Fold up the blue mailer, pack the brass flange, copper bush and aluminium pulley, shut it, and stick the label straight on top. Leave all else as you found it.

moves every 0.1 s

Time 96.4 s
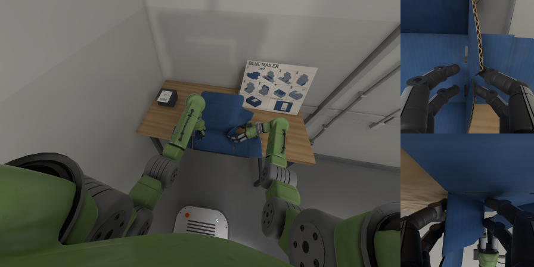C556 R549666367418554520478504402049t518468647i518533646m482532647r482468647e571621286 L496662361500600500402500518019t518518646i518484645m482483645r482518645e468612291 E508556

Rm500500499 L504502505t500474488i500536481m500536481r500465482
L504502503t500475487i500533480m500533480r500467480
Ri500487501r500504499 L504501502t500484491i500520488m500522487r500477487
L504501502t500488494i500514493m500517492r500482491
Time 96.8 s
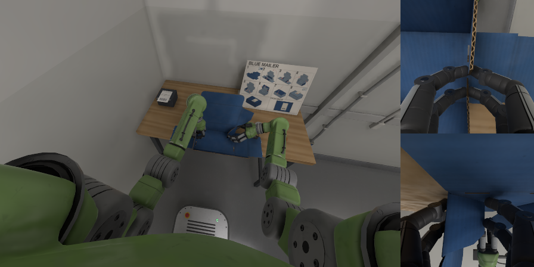C556 R550666367418554520479504402049t518468647i518533646m482532646r482468647e571621286 L497662361500600500402500518000t518509643i518496640m482495641r482508642e468612292 E508556

Lt500491496i500511495m500513494r500486493
Rm500499500 Lt500493497i500509496m500511495r500488495
L501501503t500494498i500507497m500509496r500490496
Ri500486501m500499501 Lt500496498i500505498m500507497r500492497
Lt500497498i500503499m500504498r500493497
Lt500498499i500501500m500502499r500496498
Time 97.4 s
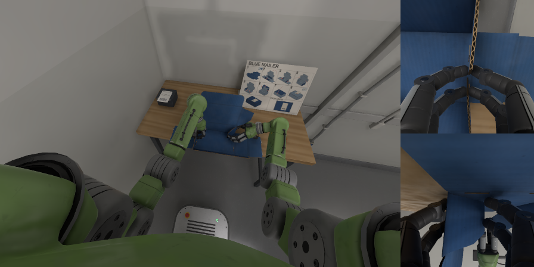C556 R550666367418554520479504402049t518468647i518533647m482532647r482468646e571621286 L497662361500600500402500518000t518510643i518495642m482494642r482509643e469612292 E508556

Lt500499500i500498501m500501500r500498499
L500502505t500499500
Ri500486500 L500502506t500497498i500503498m500505497r500494497
L500505507t500489494i500515491m500516491r500484491
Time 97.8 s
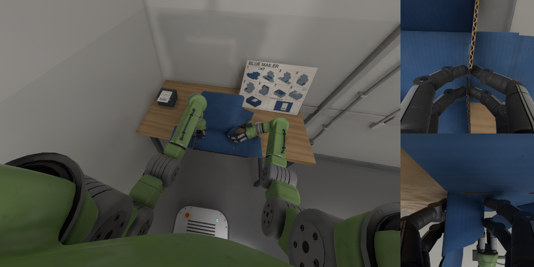C556 R549666367418554520479504402049t518468647i518533647m482532647r482468646e571621286 L497662362500600500402500518002t518511644i518493643m482493643r482509643e469612293 E508556

L501508508t500485492i500522487m500522486r500477487
L502510508i500520488
L503512508i500519489m500521488
L503515507r500479489
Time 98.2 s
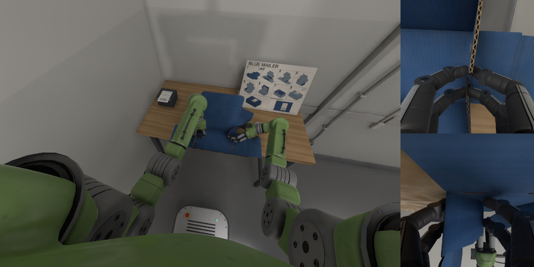C556 R549666368418553521478505402048t518467647i518531647m482532647r482466646e571621287 L498663364500600501402500518000t518509642i518495641m482494641r482507641e469612295 E508556

Rr500506500 L503518506t500486493
Rt500502500i500489500r500507500 L503520505
Ri500490500m500500499 L503522504
Rt501503499 L503525502
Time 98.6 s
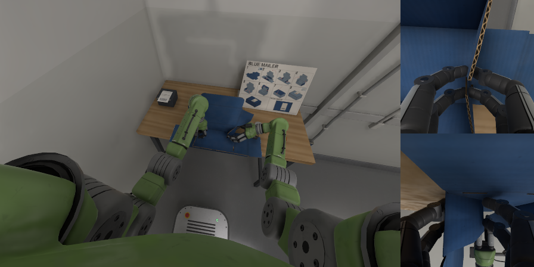C556 R549666368418553521478505403047t518467647i518530647m482532647r482467647e571622287 L499665365500600502402500518000t518508642i518495641m482495640r482507641e470613296 E508556

Ri500491500 L504528502
Rr500507499 L504529500m500518491
L504528498
Ri500490501
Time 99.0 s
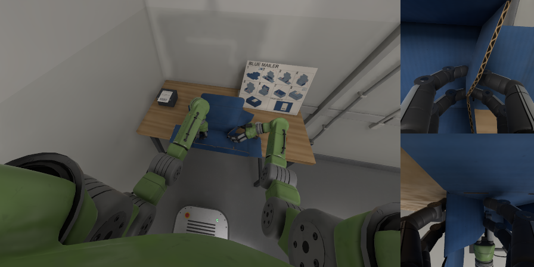C556 R550666368418554521478505402047t519468646i518532646m482533646r482469647e571621286 L501670365500600503401500517000t517508642i518495641m482497638r482510641e471615295 E508556

Ri500490501
Rt499502500m500499500r500505499 L502518497
hold
Ri500491501
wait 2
Rm500498500r500504499 L501520498
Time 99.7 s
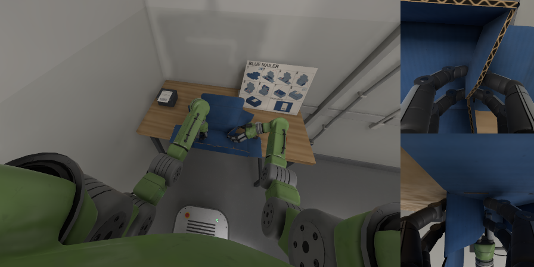C556 R550666368418554521478505402047t518468646i518532646m482533646r482469647e571621286 L501670365500600503401499517000t517508642i518495641m482498638r482511641e471615294 E508556

L501522499
L501523500
R498519500t500502500 L500524501
R498508501i500492501
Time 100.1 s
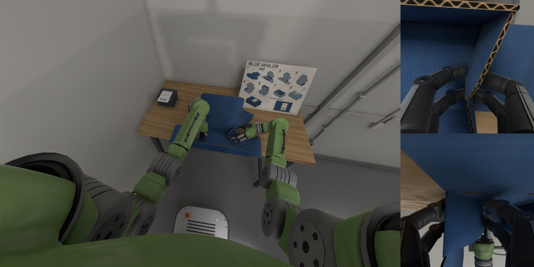C556 R550666368418554521478505403047t518467647i518531646m482532646r482467646e571622287 L501671366500600503401499517000t518508642i518494641m482498638r482510641e471615296 E508556

R501497501t500501500i500495501m500498501r500502500
R512495501t500508498i500492498m500492498r500511498
R527495499t500514497i500485495m500483496r500519496
R542496493500500496500t500514496i500484494m500480494r500521494e517488501 Le499507500
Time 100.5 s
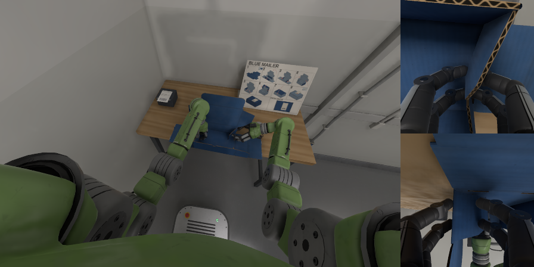C556 R554664366419554521479507402032t518473646i518521645m482524645r482472646e572621284 L500671365500600502402499518000t518507641i518494641m482497639r482510641e470615294 E508556

R550496486497500492500t500506498i500494498m500493498r500512497
R549492476493499485500t500493503i500514504m500511504r500495502
R541490471490499480500t500490504i500518505m500516505r500487504
R524492482492499485500t500492502i500514503m500512503r500489503
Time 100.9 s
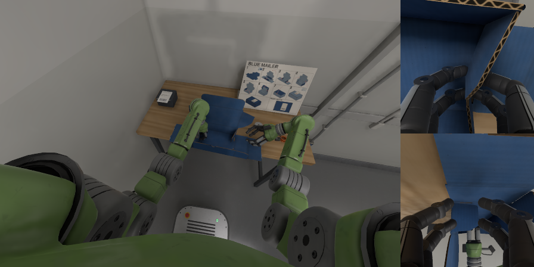C556 R575661355433572515480502402038t518472647i518527647m482527647r482473647e576617281 L500672365499600502402499518000t518508641i518494641m482496639r482509641e470616295 E508556

Rt500497500
R500502503
hold
L500502503500500500500
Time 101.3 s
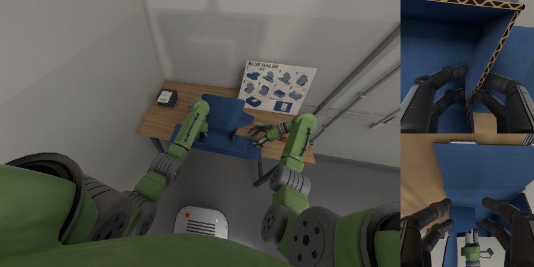C556 R576660354434574513481501402044t518470647i518530647m482530647r482471647e576616281 L500672365499600502402499518000t518508642i518494641m482496639r482509641e470616295 E508556

hold
hold
Lm500520489
hold
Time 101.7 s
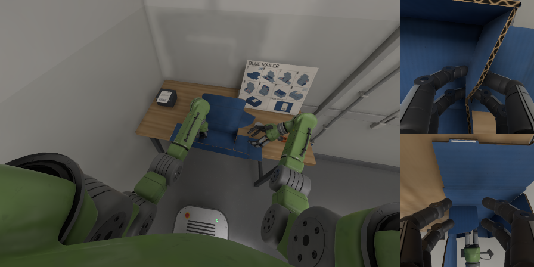C556 R576661353434574513481500402044t518470647i518530647m482530647r482471647e576616279 L500671364499600502402499518000t518508642i518495641m482495640r482508642e470615292 E508556

hold
R499499498 L497516492498500500500
R499500497500501499500 L495525488497499499500
L495526487i500520488m500519490
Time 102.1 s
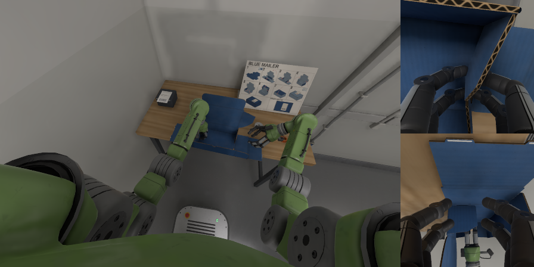C556 R576661352435574514480500402044t518470647i518530647m482530647r482471647e576617279 L500672365501600503402500517000t517507641i518494641m482496640r482508641e469616292 E508556

L495526487496500500500
hold
hold
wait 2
R498499500
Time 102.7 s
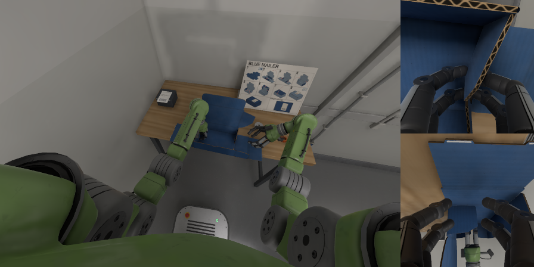C556 R576661352435574514480500402044t518470647i518530647m482530647r482471647e575617279 L500672365501600502402500518000t517507641i518494641m482495639r482508641e469616293 E508556

hold
R498500501
hold
hold
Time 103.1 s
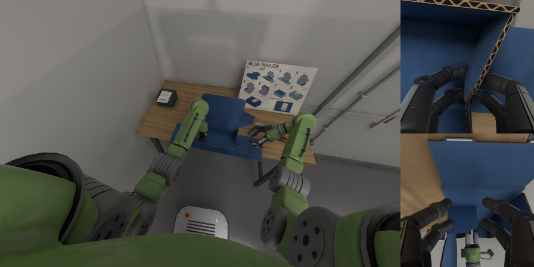C556 R575661353435574514480500402044t518470647i518530647m482530647r482471647e575617279 L500672365501600502402500518000t517507641i518494641m482495639r482508641e469616293 E508556

hold
R502500481494499492500 L496525489
R504501463488498483500
R503502457486497479500 L496525489
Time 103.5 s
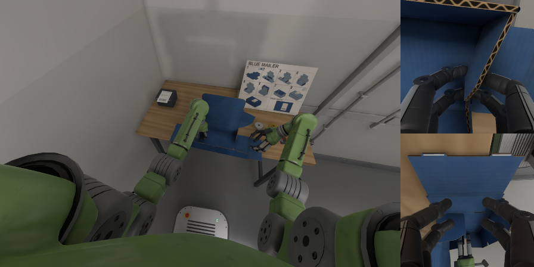C556 R577662343446584505481493402044t518470647i518530647m482530647r482470647e572617275 L500672365501600502402500518000t517507641i518494641m482495639r482508641e469616293 E508556

R500503461486496478500
R497504465487495477500
R494504469489494478500
R482503475495496482500
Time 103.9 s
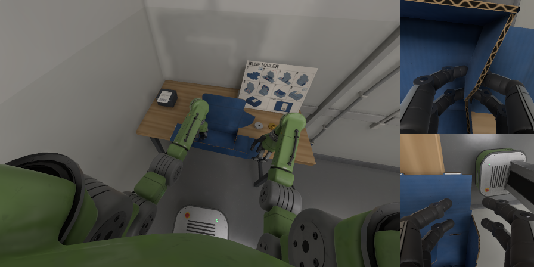C556 R576663328475596488483483403044t518470647i518530647m482530647r482470647e563616267 L500672365501600502402500518000t517507641i518494641m482495639r482508641e470616293 E508556

R470502483499498488500t500497500i500503500m500503500r500497500
R468502496501500497500t500492500i500508500m500508500r500491500
R474501510502502505500t500487500i500513500m500514500r500486500
R489501523504504510500t500484500i500517500m500517500r500483500
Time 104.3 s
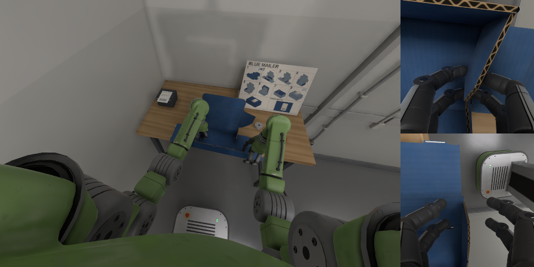C556 R565664329477597491481487403063t518460647i518539647m482540647r482460647e557618261 L500672365501600502402500518000t517507641i518494641m482495639r482508641e470616294 E508556

R503501530506505512500t500483500i500518500m500518500r500482500
R508501533508504510500t500485500i500516500m500516500r500484500
R504500534509504507500
R494499531509503502500
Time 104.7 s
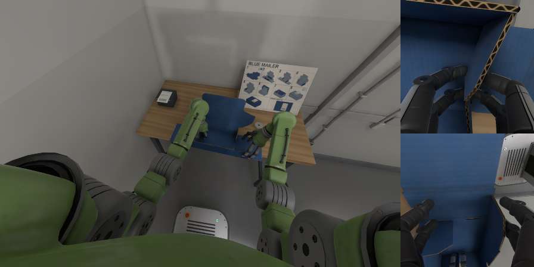C556 R566664342465594503477494403098t518443647i518557647m482559647r482443647e561620269 L500672365500600502402500518000t517507641i518494641m482495639r482508641e469616293 E508556

R486499524507503498500
R488499514505502498500m500498500
R494499506m500496500
Rm500496500
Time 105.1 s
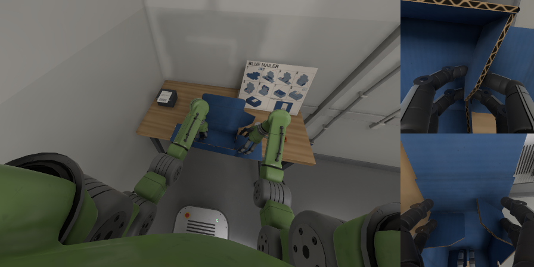C556 R563664348467594508476500403099t518442647i518558647m482560646r482442647e561622271 L500672365501600502402500518000t517507641i518494641m482495639r482508641e470616293 E508556

Rm500496501
Rm500496501
Rm500495501
hold
hold
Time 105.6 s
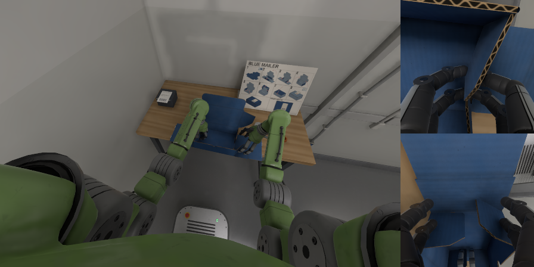C556 R563664348467594509475500403099t518442647i518558647m482560646r482442647e561622271 L500672365501600502402500518000t517507641i518494641m482495639r482508641e470616293 E508556

Rm500495501
Rm500494501
hold
hold
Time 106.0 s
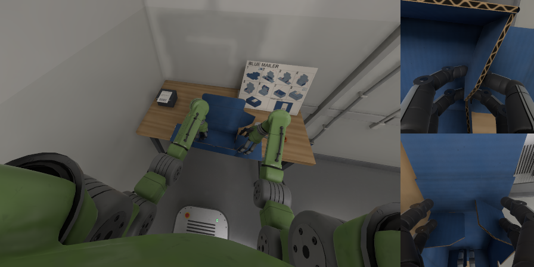C556 R563664347467594509475500403099t518442647i518558647m482559646r482442647e561622271 L500672365501600502402500518000t517507641i518494641m482495639r482508641e470616293 E508556

hold
R487501503499500496500
R475502506498501493500m500494501
R470502507498501493500
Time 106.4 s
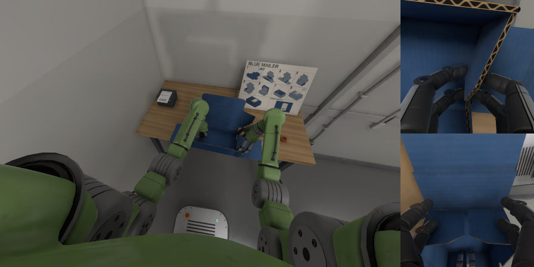C556 R559664349472596507475500403099t518442647i518558647m482555647r482441647e558622272 L500672365500600502402500518000t517507641i518494641m482496639r482508641e469616293 E508556

R469502506499500494500m500498500r500501500
R466502506499498496500m500502500
R464502507m500506499r500506501
R464502507500495500500m500511499r500510502
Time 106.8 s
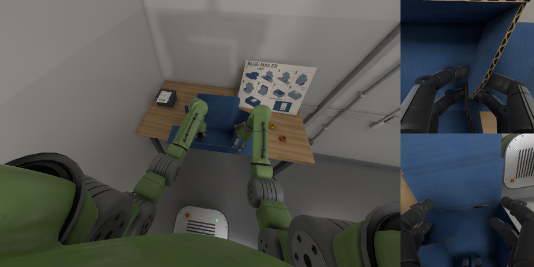C556 R551664351480598507469500405099t518442647i518558647m482545648r482433644e553622274 L497672365498600502402498518000t518511642i518497640m482496640r482511642e468616294 E508556

R466502506500493500500m500515498r500514503
R476503504m500517497r500514503
R491502503m500512497
Rm500512497r500501500
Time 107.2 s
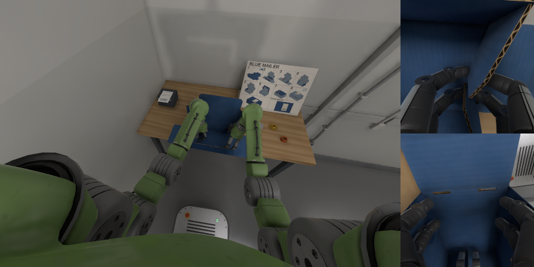C556 R545664352480598506474500404099t518442647i518557647m482554647r482448648e554621275 L500672364500600501402499519000t518510641i518497640m482495640r482509641e471616294 E508556

R505502500500499501500t500498500i500503500m500514497r500497500
R526500494502500508500t500495500i500505500m500518496r500491500
R550497487503501516500m500519496r500489500
R563494483501506521500m500517496r500489499 L503525494501499499500
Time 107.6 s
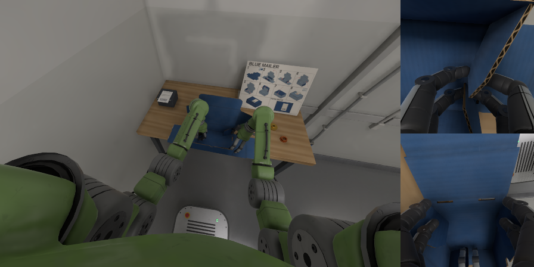C556 R554663350469595508473500404107t518438647i518562647m482563646r482442648e559622272 L500672364500600501402499519000t518511641i518497640m482495640r482508641e471616294 E508556

R563491482497512521500m500513496 L503525494503499498500
R551489485492519519500m500498501r500498499 L503524494504499497500
R537489487488525517500m500491503 L503524494505499496500
R527490489486528516500m500490503 L503524494505499496500
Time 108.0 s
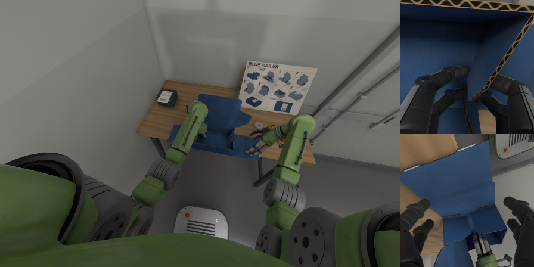C556 R574658342446583513451481415109t518437647i518562647m482570645r482437647e569616270 L499672364501600508402499519000t518510640i518496640m482495641r482509642e468618290 E508556

R522491490484529515500m500493502 L503524493506499496500
R521492490484529515500 L504524493506499496500
R521494490484529516500 L504524493506499497500
R522497489485529516500m500499500 L504524494504499497500
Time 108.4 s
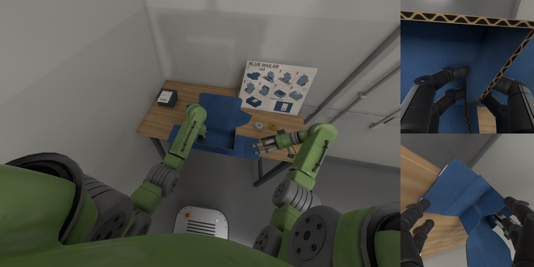C556 R583653337435573521429452449109t518437647i518562647m482564647r482437647e574611266 L499671364503599516402500518000t518509640i518496640m482496641r482510643e467621285 E508556

R524500487485529516500
R526502482485529516500
R526503479484529515500 L505525494
R523503477485528515500
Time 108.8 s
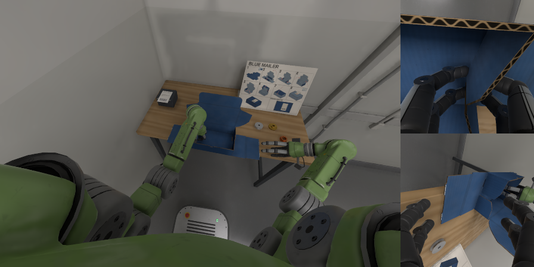C556 R593653330431564535430428493109t518437647i518562647m482563647r482437647e576608260 L499671364503599517402500518000t518509640i518496640m482496641r482510643e467621284 E508556

R521507477487526514500
R518522478489521511500
R515540478491515508500
R512559478493513507500
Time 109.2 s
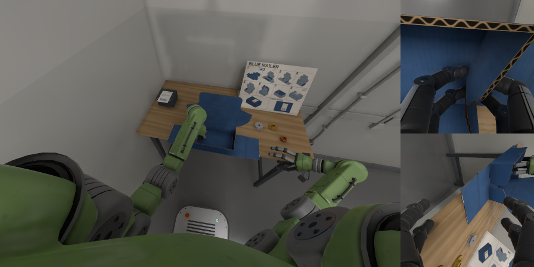C556 R600661320434559547447419525109t518437647i518562647m482563647r482437647e576611254 L499671364503599517402500518000t518509640i518496640m482496641r482510643e467621285 E508556

R509568480494512506500
R505548487496508504500
R502520496
hold
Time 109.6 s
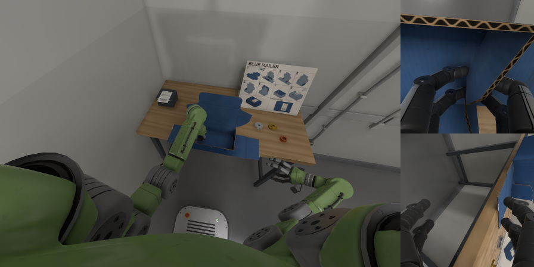C556 R602679314435556552456417535109t518437647i518562647m482563647r482437647e577618251 L499671364503599517402500518000t518509640i518496640m482496641r482510643e466621284 E508556

hold
hold
hold
R502502502
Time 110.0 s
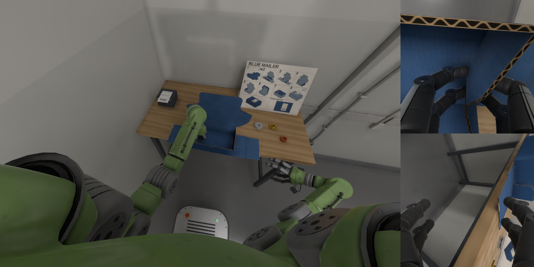C556 R602679314436557552455418536109t518437647i518562647m482563647r482437647e577619251 L499671364503599517402500518000t518509640i518496640m482496641r482510643e467621284 E508556

R503502504
R503502504
hold
hold
